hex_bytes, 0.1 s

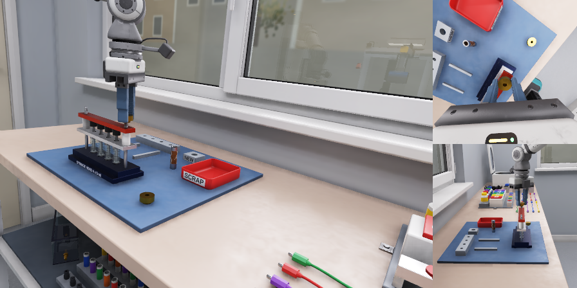R -188 121 623, 1 100 1, -5 1 -100, 28. Base. Camera 284, 3 26 97, 99 -10 0

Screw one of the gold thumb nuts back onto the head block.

8017FF821800800800FCF800800800
